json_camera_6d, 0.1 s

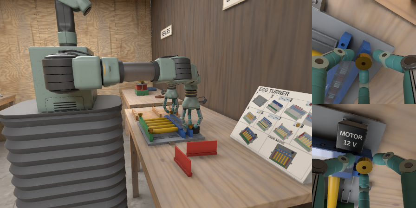R 179 107 996, 3 98 20, -4 20 -98, 34, tips 0 -25 146, 22 13 146, -22 13 147. L 106 47 1291, 2 98 20, 34 -20 92, 34, tips 0 25 146, 22 -13 146, -21 -12 147. Base. Camera 387, -2 -98 -21
{"right": {"position": [0.179, 0.107, 0.996], "rotation": [0.999, -0.017, -0.049, -0.044, 0.204, -0.978], "gripper": 0.034, "thumb": [0.000, -0.025, 0.146], "index": [0.022, 0.013, 0.146], "middle": [-0.022, 0.013, 0.147]}, "left": {"position": [0.106, 0.047, 1.291], "rotation": [-0.940, -0.050, 0.336, 0.339, -0.199, 0.920], "gripper": 0.034, "thumb": [0.000, 0.025, 0.146], "index": [0.022, -0.013, 0.146], "middle": [-0.021, -0.012, 0.147]}, "base": [0.000, 0.000, 0.000]}

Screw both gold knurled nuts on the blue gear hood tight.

{"right": {"position": [0.179, 0.106, 0.995], "rotation": [0.799, -0.145, 0.584, 0.601, 0.148, -0.785], "gripper": 0.034, "thumb": [0.000, -0.025, 0.146], "index": [0.021, 0.013, 0.146], "middle": [-0.022, 0.013, 0.147]}, "left": {"position": [0.105, 0.046, 1.290], "rotation": [-0.947, 0.086, -0.309, -0.320, -0.184, 0.929], "gripper": 0.034, "thumb": [0.000, 0.025, 0.146], "index": [0.021, -0.012, 0.146], "middle": [-0.022, -0.012, 0.146]}, "base": [0.000, 0.000, 0.000]}
